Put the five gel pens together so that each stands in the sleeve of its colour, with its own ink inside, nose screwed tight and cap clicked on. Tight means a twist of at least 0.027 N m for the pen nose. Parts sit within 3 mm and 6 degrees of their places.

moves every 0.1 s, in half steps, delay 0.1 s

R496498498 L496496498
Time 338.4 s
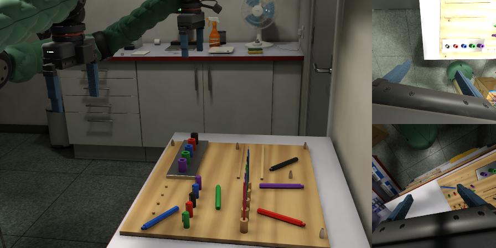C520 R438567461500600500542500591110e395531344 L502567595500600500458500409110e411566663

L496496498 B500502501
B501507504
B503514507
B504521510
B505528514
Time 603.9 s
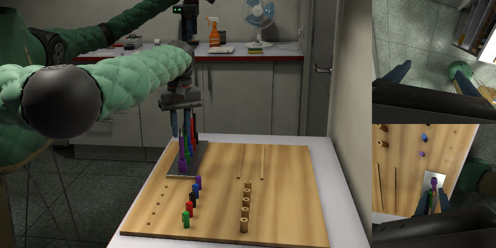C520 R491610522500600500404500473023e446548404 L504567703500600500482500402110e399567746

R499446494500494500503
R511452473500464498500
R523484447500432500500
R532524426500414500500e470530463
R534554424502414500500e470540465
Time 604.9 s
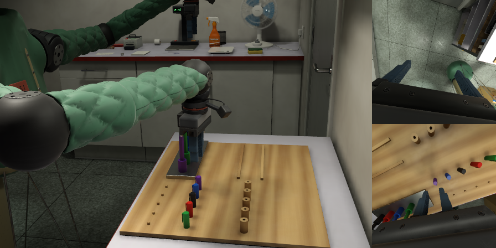C520 R501622501500600500471500404026e435557393 L504567703500600500482500402110e399568746

R501534492500478500500
R500524496
R498516500
R496508500
hold
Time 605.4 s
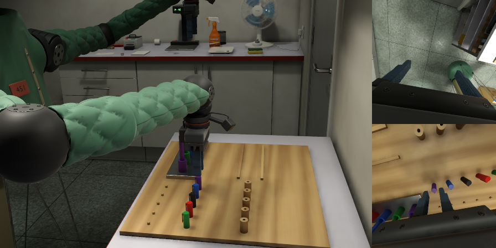C520 R501629500500600500481500402026e435560393 L504567703500600500482500402110e399567746

R498498498
hold
hold
R498498498
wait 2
R498512498e507502507 Le502480500
R498526498
R498530498
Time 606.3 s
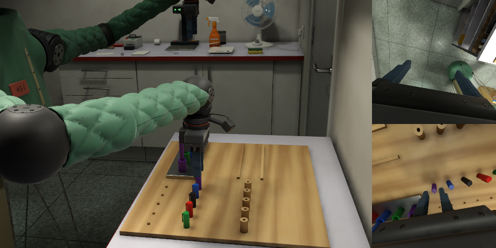C520 R501630500499600500480500402026e435560393 L504566703500600500482500402110e398566746

R496528498
R498516498
R498510498
hold
hold
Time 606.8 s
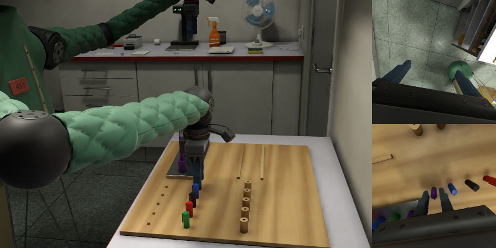C520 R501636500500600500480500402026e435563393 L504567703500600500482500402110e398567746

R498496500500500500474
hold
R498498498
hold
hold
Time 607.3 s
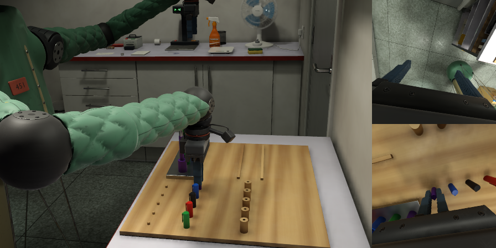C520 R501636500499600500480500402014e435563393 L504567703500600500482500402110e398567746

hold
R498464498
R496428502
R490396517e511452509 Le506486499
R481380532e518446516
R473376549e527444527
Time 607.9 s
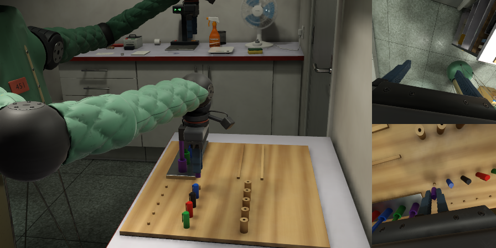C520 R500621502500600500481500402014e436555394 L504567703500600500482500402110e398567746

R468380562e534444537
R465394564e537448542
R468410560e535454543
R470438554
R473468547
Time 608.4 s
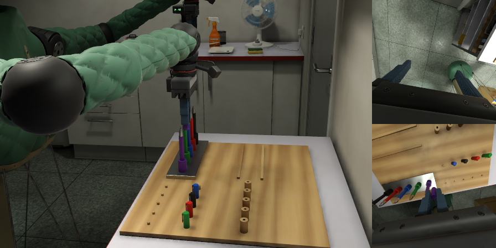C520 R493595517500600500480500402014e443541402 L504567703500600500482500402110e398567746

R481504528
R491526511
R496530500
R498520498
R498508498
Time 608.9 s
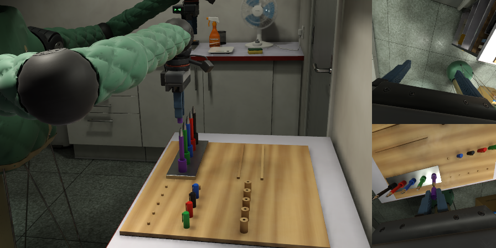C520 R490597523499600500480500402014e445543405 L504567703500600500482500402110e398567746

R498504498
hold
hold
hold
R498510498
R500520498
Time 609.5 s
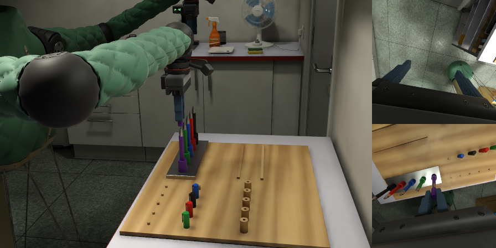C520 R491599523500600500480500402014e445544404 L504567703500600500482500402110e398567746

R500524498
R498520498
R498518498
R498514498
R498512498
